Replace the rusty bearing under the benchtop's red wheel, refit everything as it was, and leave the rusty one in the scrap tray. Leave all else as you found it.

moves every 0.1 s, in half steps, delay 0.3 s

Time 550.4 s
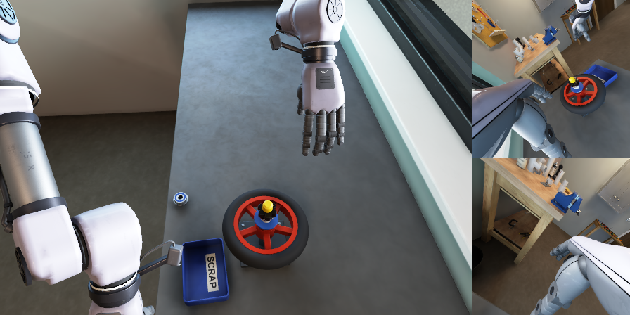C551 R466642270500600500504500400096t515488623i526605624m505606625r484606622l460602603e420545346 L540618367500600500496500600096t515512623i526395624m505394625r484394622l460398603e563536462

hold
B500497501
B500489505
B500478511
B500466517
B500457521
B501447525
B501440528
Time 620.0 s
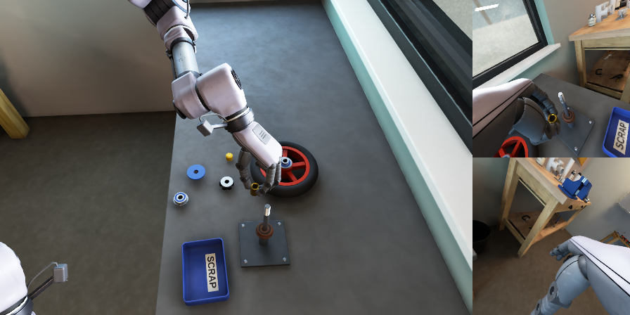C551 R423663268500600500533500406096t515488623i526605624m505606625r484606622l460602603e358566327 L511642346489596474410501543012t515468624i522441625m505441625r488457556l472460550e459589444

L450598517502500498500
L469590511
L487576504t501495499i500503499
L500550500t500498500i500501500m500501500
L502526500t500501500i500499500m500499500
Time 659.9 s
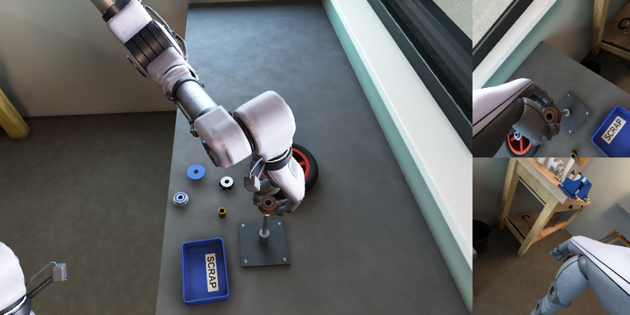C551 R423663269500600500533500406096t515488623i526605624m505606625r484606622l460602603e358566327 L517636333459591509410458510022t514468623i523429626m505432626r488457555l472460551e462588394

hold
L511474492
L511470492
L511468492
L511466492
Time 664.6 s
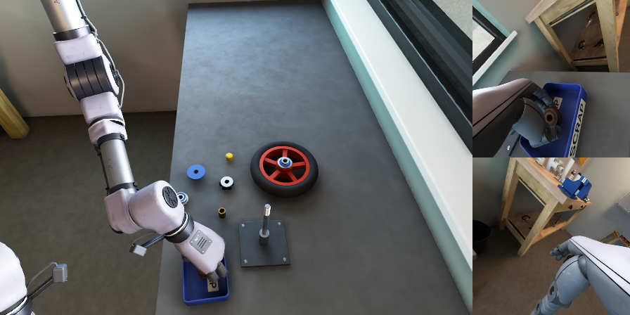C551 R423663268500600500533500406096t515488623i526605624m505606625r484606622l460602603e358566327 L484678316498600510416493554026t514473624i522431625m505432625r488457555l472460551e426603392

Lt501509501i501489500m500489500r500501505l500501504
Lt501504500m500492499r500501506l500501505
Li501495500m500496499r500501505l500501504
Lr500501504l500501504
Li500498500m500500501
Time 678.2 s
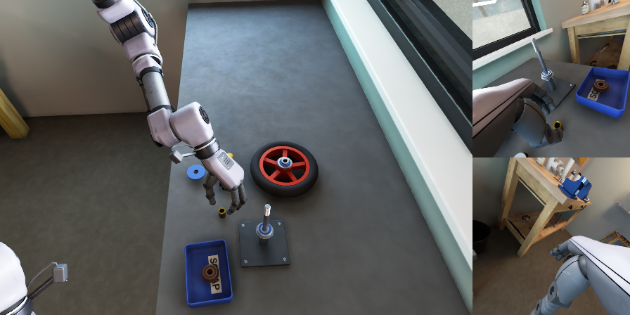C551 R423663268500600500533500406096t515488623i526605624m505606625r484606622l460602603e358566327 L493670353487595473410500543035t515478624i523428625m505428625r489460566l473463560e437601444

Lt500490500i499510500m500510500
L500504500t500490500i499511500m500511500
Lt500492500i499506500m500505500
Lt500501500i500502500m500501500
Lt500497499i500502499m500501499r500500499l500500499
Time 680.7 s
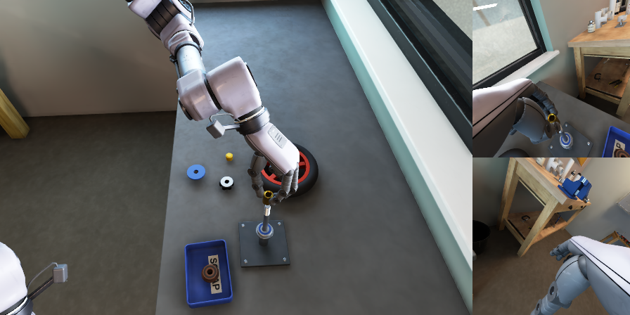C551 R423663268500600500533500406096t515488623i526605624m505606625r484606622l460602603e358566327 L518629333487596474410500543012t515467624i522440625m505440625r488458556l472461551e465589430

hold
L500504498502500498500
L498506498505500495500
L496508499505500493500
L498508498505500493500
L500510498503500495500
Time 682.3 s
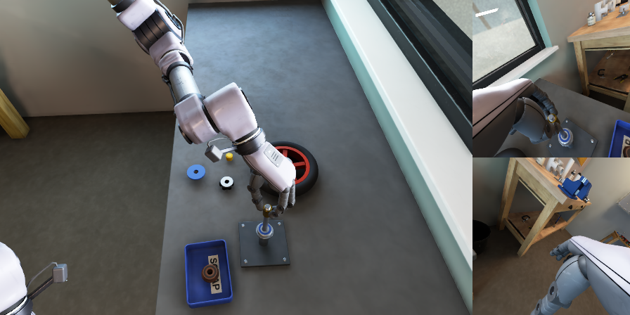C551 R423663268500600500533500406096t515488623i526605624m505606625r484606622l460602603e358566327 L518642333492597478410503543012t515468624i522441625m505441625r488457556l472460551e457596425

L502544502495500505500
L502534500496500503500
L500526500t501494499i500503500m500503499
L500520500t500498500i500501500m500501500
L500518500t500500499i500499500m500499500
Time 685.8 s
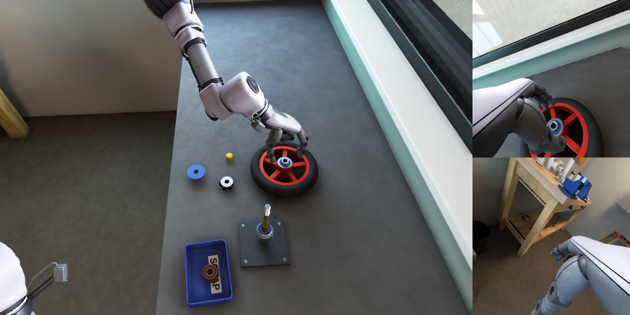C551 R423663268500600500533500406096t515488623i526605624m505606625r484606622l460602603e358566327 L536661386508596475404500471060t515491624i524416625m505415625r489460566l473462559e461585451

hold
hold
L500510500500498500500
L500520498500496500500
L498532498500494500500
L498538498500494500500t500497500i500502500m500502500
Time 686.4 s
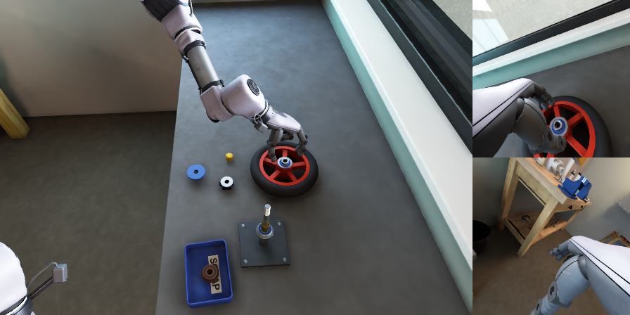C551 R423663268500600500533500406096t515488623i526605624m505606625r484606622l460602603e358566327 L537663388509597475406500467060t515491624i524416625m505415625r489460566l473462559e460586450

L500536500t500493500i500505500m500505500
L500526498t500490500i499508500m500509500
L500514500t500489500i499510500m500510500
Lt500490500i499511500m500511500
Lt500503500i499511500m500511500
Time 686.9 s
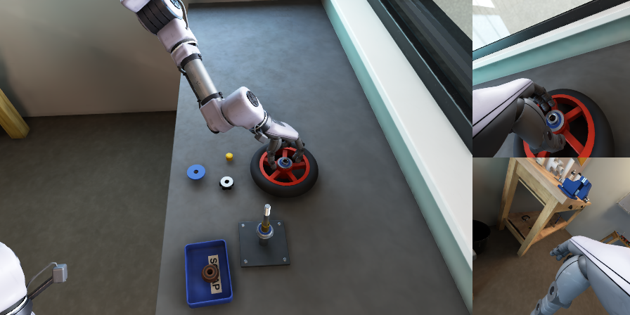C551 R423663268500600500533500406096t515488623i526605624m505606625r484606622l460602603e358566327 L537672388510597476407500463049t515485624i523421625m505420626r489460566l473462559e456592443

Lt501485497i499507498m500507497r500500499l500500499
Lt503465490i499514496m500513494r500500497l500500497
Lt505450480i499518494m500517492
Lt505453481i498520494m500519492r500500497
Lt506453480i498524492m500523491r500500497l500500498
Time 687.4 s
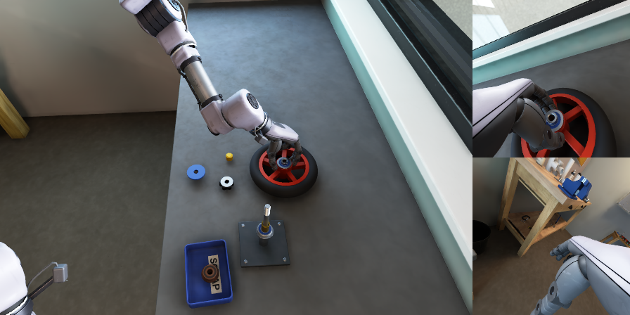C551 R423663268500600500533500406096t515488623i526605624m505606625r484606622l460602603e358566327 L536672387510596476407500463039t515482624i523428625m505428625r489460565l473462558e455592443

L500498500i498525492l500500498
L500492500r500500497l500500498
L500482500m500524490l500499498
L502466500r500499497l500499498
L504450499
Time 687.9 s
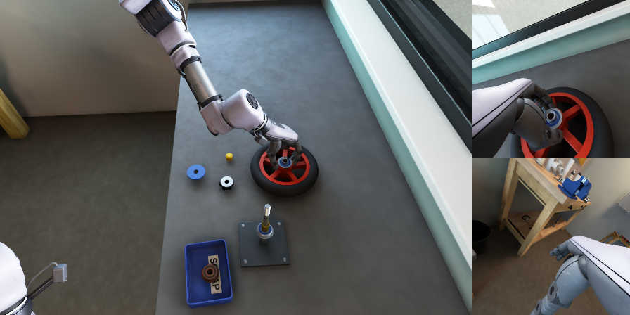C551 R423663268500600500533500406096t515488623i526605624m505606625r484606622l460602603e358566327 L536672388510597476407500463038t514480624i523427625m505427625r489460561l473462555e455592443

L504426497r500499498l500499498
L501406494
L498392486500502500500
L494392479500506502500m500524491r500499499l500499499
L490396463500508502500
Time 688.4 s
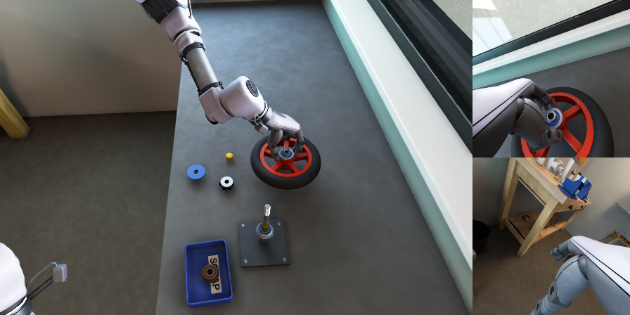C551 R423663268500600500533500406096t515488623i526605624m505606625r484606622l460602603e358566327 L536660387510596476407500463038t514480624i523427625m505427625r488458557l472461552e459587449

L485404448500512500500
L478422429500514500500
L473438413500518500500
L470452406500518502500
L469458404500520500500
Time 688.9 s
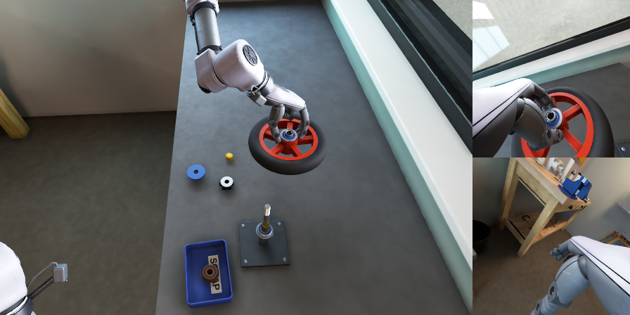C551 R423663268500600500533500406096t515488623i526605624m505606625r484606622l460602603e358566327 L534635379508597475405500469038t514480624i523427625m505427625r488457556l472460551e475567457

L469460402500520500500
L469464402500520500500
L469464400500520500500
L469470404500520500500
L476490419500516498500
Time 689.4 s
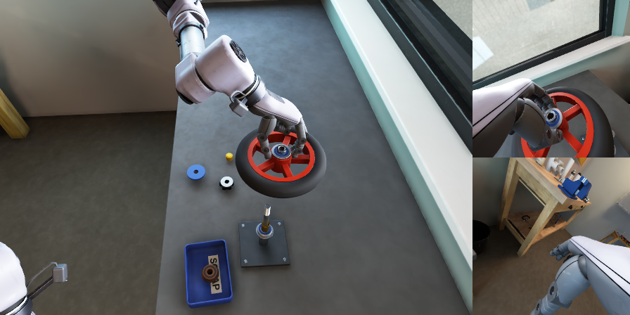C551 R423663269500600500533500406096t515488623i526605624m505606625r484606622l460602603e358566327 L525624355503597475401500485038t514480624i523427625m505427625r488457556l472460551e469582443

L482510440498512498500
L488520464498508500500
L495520485
L502512498
L500506500
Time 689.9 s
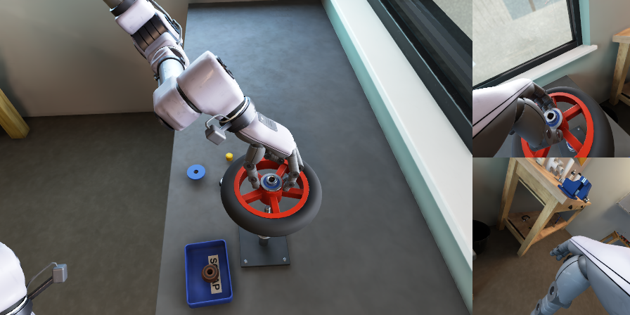C551 R423663268500600500533500406096t515488623i526605624m505606625r484606622l460602603e358566327 L519621334500597474400500500038t514480624i523427625m505427625r488457556l472460551e458595419

L500500500
hold
hold
Lt508454480
hold
L502502500
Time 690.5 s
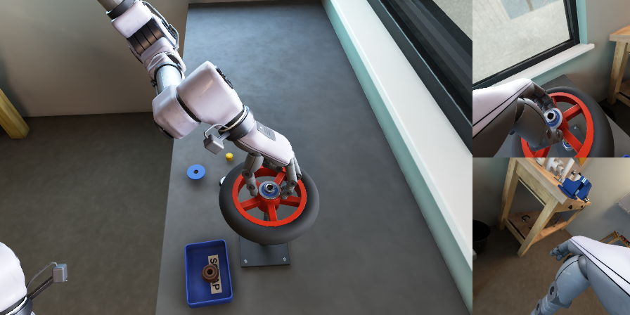C551 R423663268500600500533500406096t515488623i526605624m505606625r484606622l460602603e358566327 L518624333500597474400500501038t514480624i523427625m505427625r488457556l472460551e456596417

L502514500
L500528498502500502500
L500538498
L500538498
L500534500
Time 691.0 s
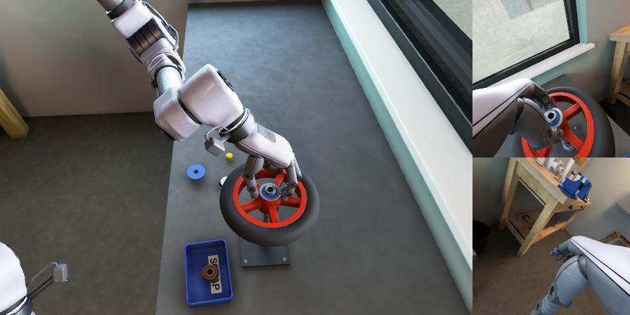C551 R423663268500600500533500406096t515488623i526605624m505606625r484606622l460602603e358566327 L518627333499597475400499500038t516480624i523427625m505427625r488457556l472460551e455597417

L500526502
L502518500
L502512500
L500510500
L500512500
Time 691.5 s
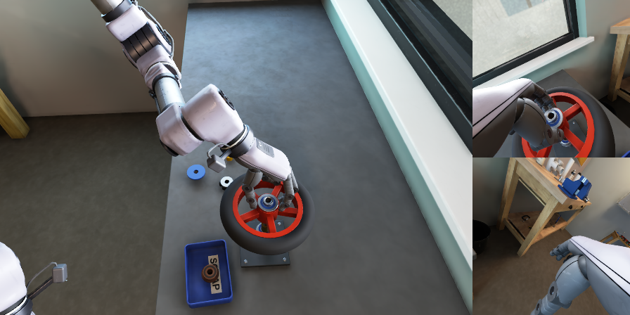C551 R423663268500600500533500406096t515488623i526605624m505606625r484606622l460602603e358566327 L518636333499597475400499501038t516480624i523427625m505427625r488457556l472460551e452598416

L500520500t505453480
L502528498
L502534500
L500538500
L500538500
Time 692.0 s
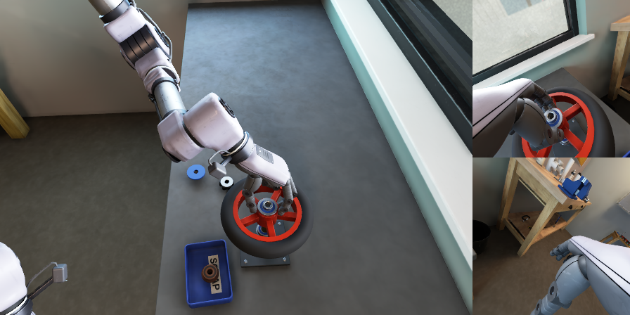C551 R423663268500600500533500406096t515488623i526605624m505606625r484606622l460602603e358566327 L518640333499597475400499501038t516480624i523427625m505427625r488457556l472460551e451599415

L500536500
L500532500
L500524500
L500518500
L502516500
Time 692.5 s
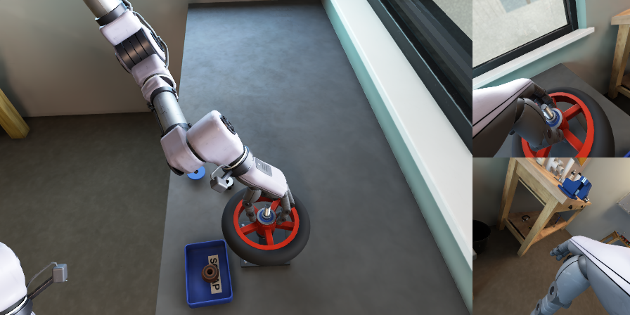C551 R423663268500600500533500406096t515488623i526605624m505606625r484606622l460602603e358566327 L518650333499597475400499501038t515480624i523427625m505427625r488457556l472460551e448600414

L502518500
L500522500
L498524500
L498524500
L498532500
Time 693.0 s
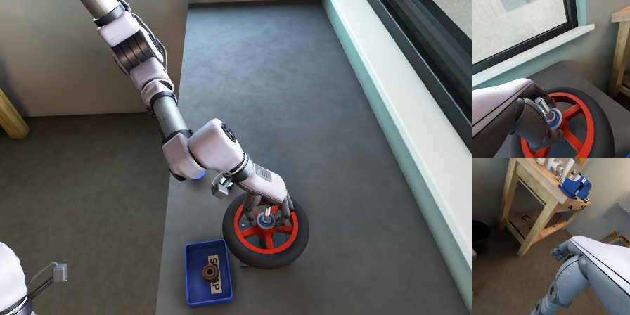C551 R423663269500600500533500406096t515488623i526605624m505606625r484606622l460602603e358566327 L519655333499597475400499501038t515481624i523428625m505427625r488457556l472460551e447601412

L498534500
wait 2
L494522501
L494508501
L494490501
L496472501t505452480m500522491
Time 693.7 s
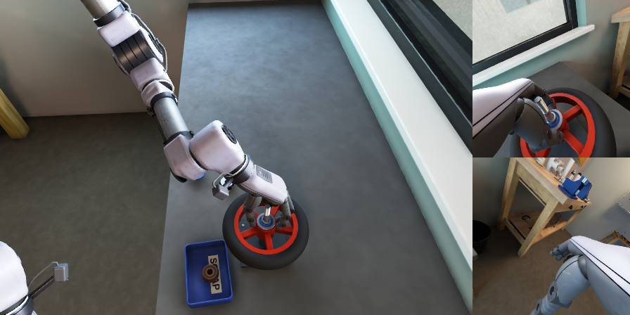C551 R424663269500600500533500406096t515488623i526605624m505606625r484606622l460602603e358566327 L519655333500597474400500501038t515483624i523430624m505430624r488457556l472460551e447601412

L500462498
L500464498
L500478498
L500488500t507454481i498525492m500524489
hold
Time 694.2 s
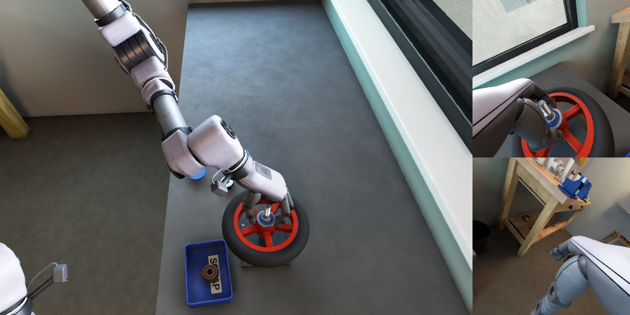C551 R423663268500600500533500406096t515488623i526605624m505606625r484606622l460602603e358566327 L518650333499597475400499500038t514481624i523428625m505428625r488457556l472460551e448600413

hold
hold
L500508500
L500520500
L500528500
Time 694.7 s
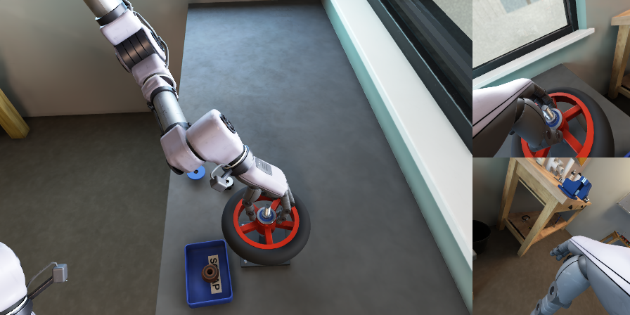C551 R423663268500600500533500406096t515488623i526605624m505606625r484606622l460602603e358566327 L518649333499597475400499501038t514481624i523428625m505428625r488457556l472460551e448600414

L500526500
L500520500
L500514500
L500506500
hold
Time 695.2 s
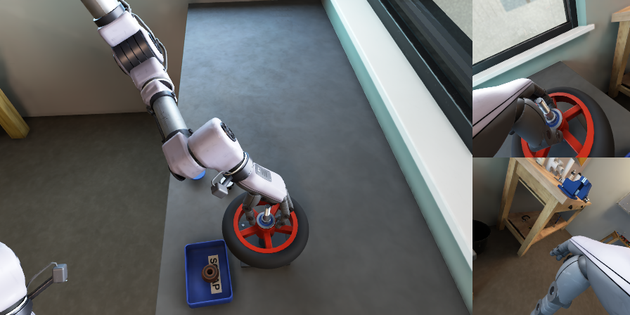C551 R423663268500600500533500406096t515488623i526605624m505606625r484606622l460602603e358566327 L518654333499597475400499501038t514481624i523428625m505428625r488457556l472460551e447601413

Lt508453480m500524490
hold
L498508500t505463488i498519495m500518493
L498504500t501487498i499507499m500506498
L498502500t499500500i500499500m500499500
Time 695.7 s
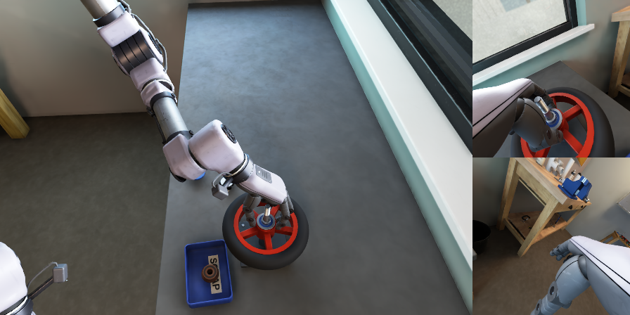C551 R423663269500600500533500406096t515488623i526605624m505606625r484606622l460602603e358566327 L519655333499597475400499501038t515481624i523428625m505428625r488457556l472460551e447601412

L498500500t499500500
Lt499500500
L500496500t500500499i500499500m500499500
L500490500t500502500i500498500m500498500
L499478506t500506500i501494500m500494500r500501503l500501502
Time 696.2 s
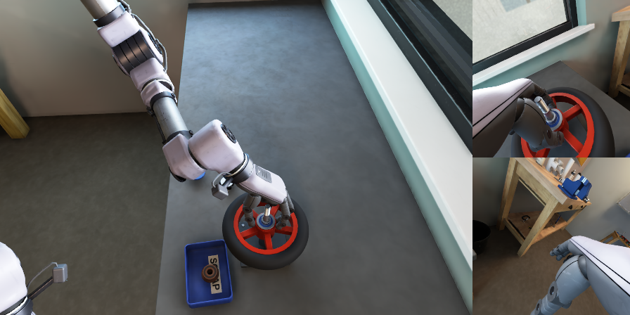C551 R423663268500600500533500406096t515488623i526605624m505606625r484606622l460602603e358566327 L519655333499597475400499500043t514484624i523426625m505426625r488457556l472460551e447601412

L499468518t501507500i501491500m500491500r500502506l501502505
L500466547t501507500i501490500m500491500r500503507l501503506
L498468571t501503500i501495500m500495500r500501506l500502505
L481476592504506501500i500499500m500499500r500500504l500500504
L460484596508512501500i500499500m500499500
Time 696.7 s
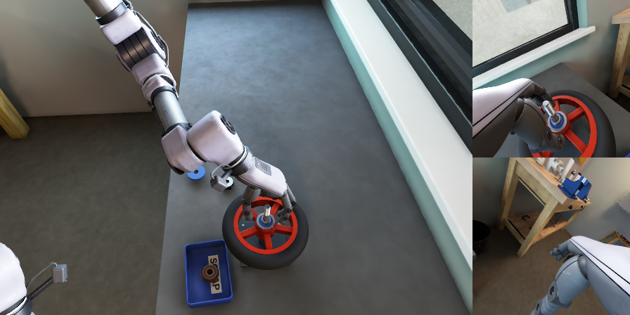C551 R423663268500600500533500406096t515488623i526605624m505606625r484606622l460602603e358566327 L518650335499597475400499500056t515490624i524418625m505418625r489459560l473461554e448600415

L434498588510518500500t500503500i500497500m500497500l500500502
L420508577512522498500r500500501
L413514570514526498500
L412516566514526498500
L410516566516526497500
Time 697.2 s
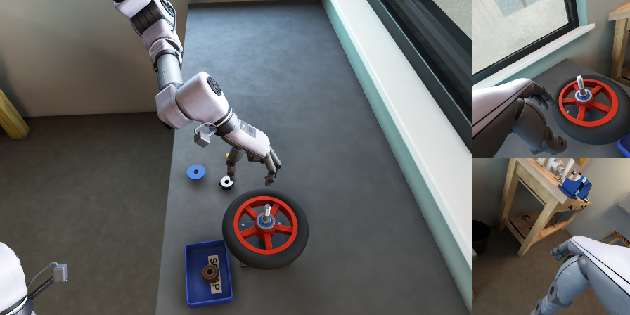C551 R423663269500600500533500406096t515488623i526605624m505606625r484606622l460602603e358566327 L509646358498598480400500510065t515493624i524413625m505413625r489460565l473462559e452595442

L408520567514526498500
L412530564514524498500
L419548561511522496500
L437570545510518496500
L457586532506512499500
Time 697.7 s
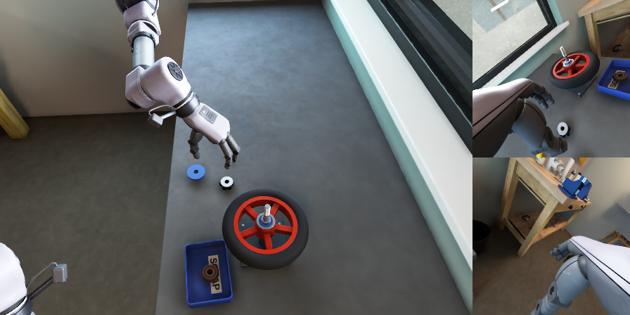C551 R423663268500600500533500406096t515488623i526605624m505606625r484606622l460602603e358566327 L484651377498600495406500534067t515494624i524412625m505412625r489460566l473463560e434591465

L478574514502506500500
L491552506
L498526502
L502512500500500500500
hold
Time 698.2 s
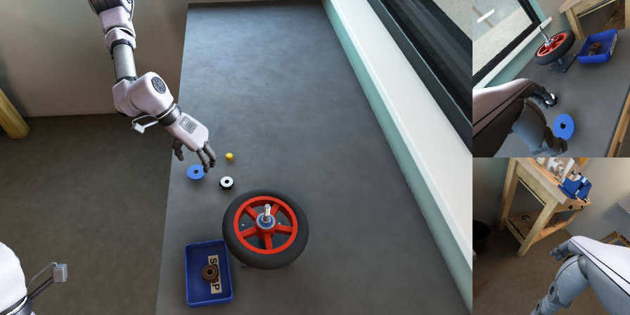C551 R423663268500600500533500406096t515488623i526605624m505606625r484606622l460602603e358566327 L473667385500600500410500543067t515494624i524412625m505412625r489460566l473463560e420593466

L500500500
hold
hold
L500514500
L500528500t500497500i500502500m500502500
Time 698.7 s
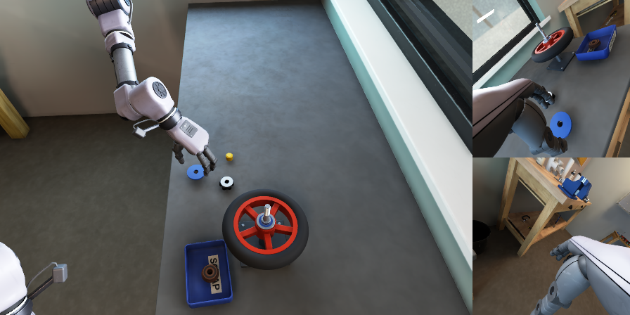C551 R423663268500600500533500406096t515488623i526605624m505606625r484606622l460602603e358566327 L473670385500600500410500543067t515494624i524412625m505412625r489460566l473463560e418594465

L500534500t500494500i500505500m500505500
L500530500t500491500i499508500m500508500
L500520498t500489500i499510500m500510500
Lt500489500i499511500m500511500
Lt500490500i499511500m500511500
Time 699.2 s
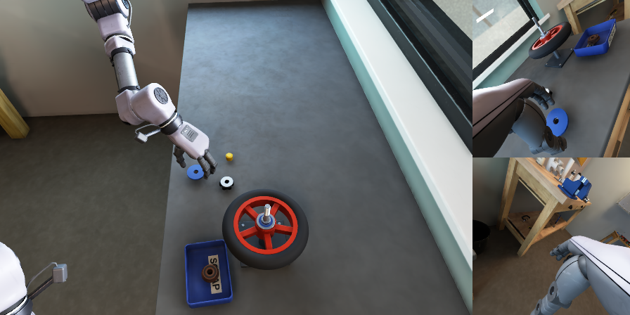C551 R423663268500600500533500406096t515488623i526605624m505606625r484606622l460602603e358566327 L473675385500600500410500543060t515491624i524416625m505415625r489460566l473463560e418595463

L500500502t500499500i500501500m500500499
Lt501496499m500500499r500500498l500500498
Lt501496499r500500497
Lt501494499i500502499m500502499l500500497
L500498500i500503500r500500497
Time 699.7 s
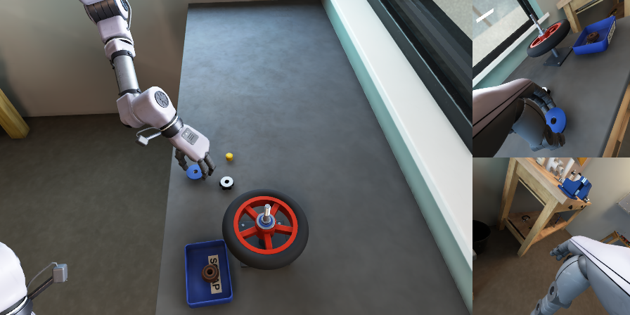C551 R423663268500600500533500406096t515488623i526605624m505606625r484606622l460602603e358566327 L473677385500600500410500543048t515486625i523423626m505423625r489460566l473463559e417596462

L500484500
L500464498i500503500m500503500r500499498l500499499
L503434495
L510412488
L526406473
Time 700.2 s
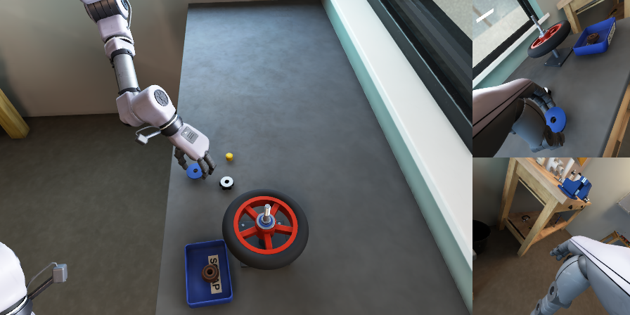C551 R423663268500600500533500406096t515488623i526605624m505606625r484606622l460602603e358566327 L473673385500600500410500543047t515485624i523422626m505423625r489459561l473462556e418595464

L539412457
L552426438
L562438426
L568450421
L568454421
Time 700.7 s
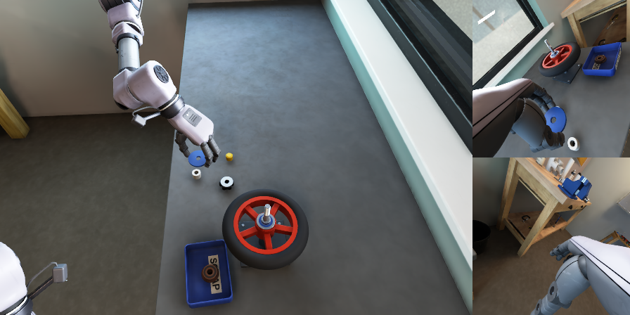C551 R423663268500600500533500406096t515488623i526605624m505606625r484606622l460602603e358566327 L479653378500600499410500543047t515485624i523423626m505423625r488459561l473462556e427592466

L566456424
L568456421
L570456421
L566458422
L568458421
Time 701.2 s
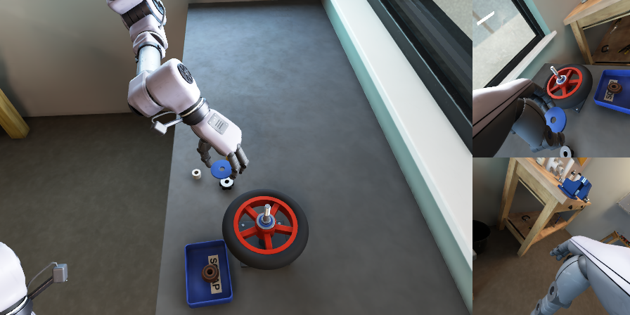C551 R423663268500600500533500406096t515488623i526605624m505606625r484606622l460602603e358566327 L498640356500600500410500543047t515485624i523423626m505423625r488459561l473462556e447596444

L566462424
L558480433t499495500l500500499
L547502443
L527522467
L510530488
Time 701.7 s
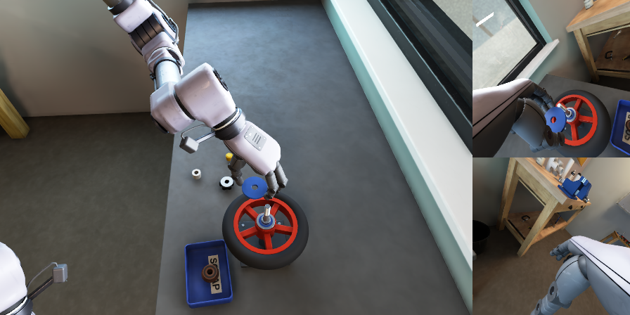C551 R423663268500600500533500406096t515488623i526605624m505606625r484606622l460602603e358566327 L515630337500600500410500543047t515485624i523423626m505423625r488459561l473462555e456596420

L500526500
L498514500
L500504500500500500500
hold
Lt502495500
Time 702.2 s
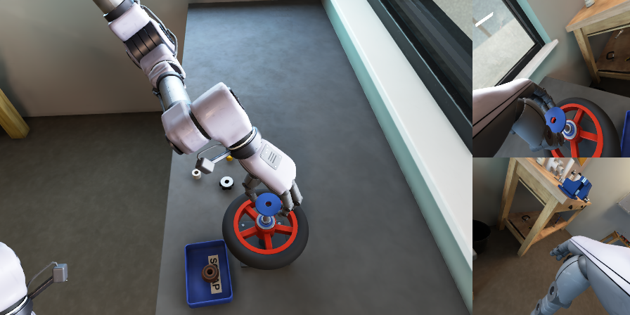C551 R423663269500600500533500406096t515488623i526605624m505606625r484606622l460602603e358566327 L518635332500600500410500543047t514485624i523423626m505423625r488459561l473462555e455597413

hold
hold
L500498500498500498500
L500500500
L500504500
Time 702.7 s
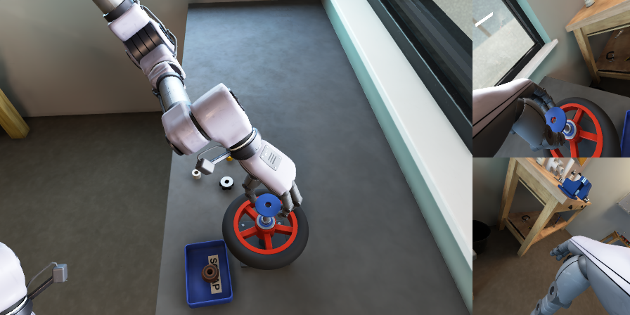C551 R423663268500600500533500406096t515488623i526605624m505606625r484606622l460602603e358566327 L518635333500600500410500543047t515485625i523423626m505423625r488459561l473462555e455597413

L500510500498500500500
L500514500t499495499
L500516502
L500524500
L500528498
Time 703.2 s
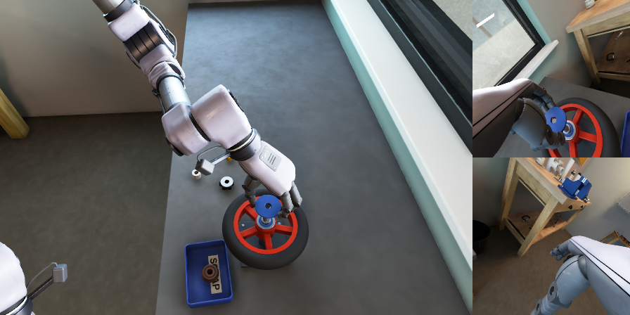C551 R423663268500600500533500406096t515488623i526605624m505606625r484606622l460602603e358566327 L519636332500600498410501543047t516485625i523423626m505423625r488459561l473462555e454597414

L500532500
L500532500
L500534500
L500530500t501496500i500502500m500501500
L500524500t500499500i500501500
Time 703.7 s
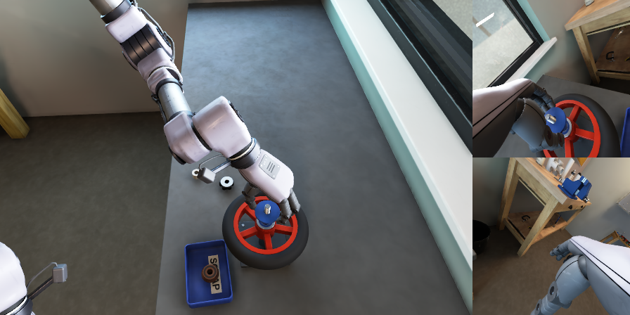C551 R423663268500600500533500406096t515488623i526605624m505606625r484606622l460602603e358566327 L519644333500600498410501543047t514485624i523423626m505423625r488459561l473462555e452598413

L500514500t500501500i500499500m500499500
L500508500
Lt500501500i500499500m500499500
Lt500501500i500498500m500499500
Lt500503500i500497500m500497500
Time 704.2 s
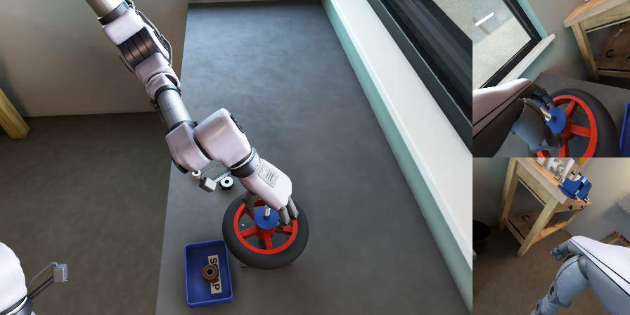C551 R423663268500600500533500406096t515488623i526605624m505606625r484606622l460602603e358566327 L519649333500600498410501543049t514487624i523422626m505423626r488459561l473462555e450599412

Lt500506500i501493500m500492500r500500502l500500501
Lt500508500i501491500m500490500r500501503l500501503
Lt501505500m500493500r500501504l500501504
Li500497500
L500494500r500500502l500500502
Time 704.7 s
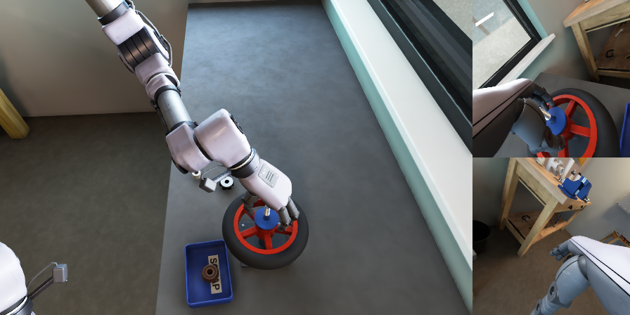C551 R423663268500600500533500406096t515488623i526605624m505606625r484606622l460602603e358566327 L519650333500600498410501543062t514492624i524415626m505415626r489459563l473462556e450599412

L500484502
L507476515t500499500
L516474534
L522478557
L519484576
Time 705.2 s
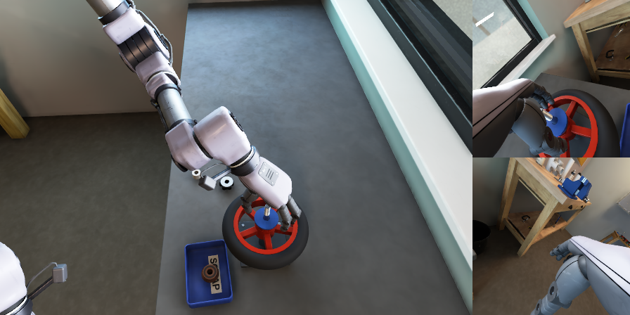C551 R423663268500600500533500406096t515488623i526605624m505606625r484606622l460602603e358566327 L519647333500600498410501543068t515495624i524412626m505412626r489460566l473463559e451599413

L494496584t500496500i500502500m500504500
L461510582t500493500i499506500m500507500
L432522575t500490500i499509500m500510500
L418528567502500502500t500495500i499510500m500505500
L415530561t500496500i500504500m500505500
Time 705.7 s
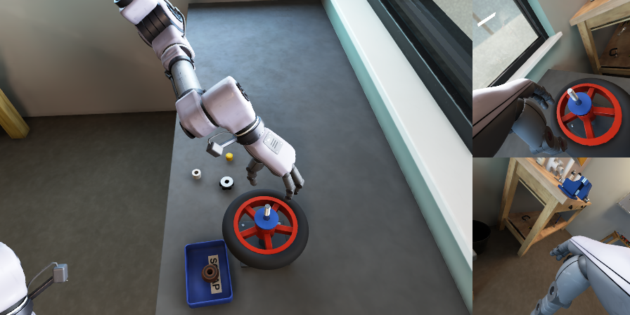C551 R424663269500600500533500406096t515488623i526605624m505606625r484606622l460602603e358566327 L519644352501600498410502543061t515491624i524414626m505415626r489460566l473463559e458593437

L416532557t500497500i500505500m500504500
L415532559t500497500
L413532560t500499500i500502500
L415534559t500496499i500503499m500503499r500500499l500500499
L414538557t500498500i500500499m500501500r500500501l500500501
